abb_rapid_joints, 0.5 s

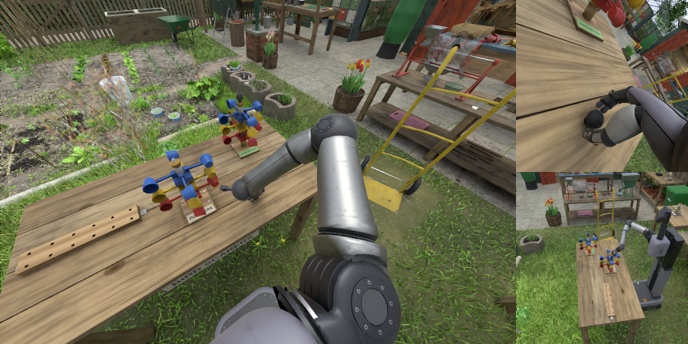R joints 114 43 31 116 -122 -71 143, 449 -246 28, 0 1 -100, 48 -88 -1, 40, tips 13 13 104, 20 66 106, 6 66 105, -8 34 55. Torso joints 757. Base. Head -33 50. Camera 115 -44 645, 54 -35 -77, -54 -84 0
MoveAbsJ [113.8,43.1,30.8,115.9,-122.3,-71.0,142.7], vmax, fine, tool0;
g_MoveTo 39.8;
Set_thumb [12.6,13.3,104.3];
Set_index [20.1,65.8,105.5];
Set_middle [5.6,65.6,105.0];
Set_ring [-8.2,33.7,55.4];
Set_torso [756.6];
Set_base [0.0,0.0,0.0];
Set_head [-33.0,49.9];

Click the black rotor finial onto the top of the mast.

MoveAbsJ [113.7,42.9,30.8,115.8,-122.3,-71.1,142.9], vmax, fine, tool0;
g_MoveTo 22.3;
Set_thumb [12.7,20.8,104.3];
Set_index [20.1,54.2,105.6];
Set_middle [5.6,55.7,105.0];
Set_ring [-8.2,33.7,55.0];
Set_head [-32.9,49.9];
